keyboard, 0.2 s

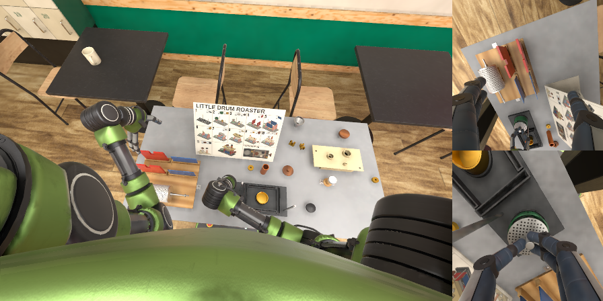R 3 877 181, 0 100 0, -59 0 -81, 2, tips 0 -10 145, 12 7 146, -12 9 147. L -315 672 364, 0 100 0, 49 0 87, 126, tips 0 75 145, 12 -74 147, -12 -74 147. Base. Camera 957, 0 91 41, 100 0 0

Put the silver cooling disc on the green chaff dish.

R> d1 f1 x2
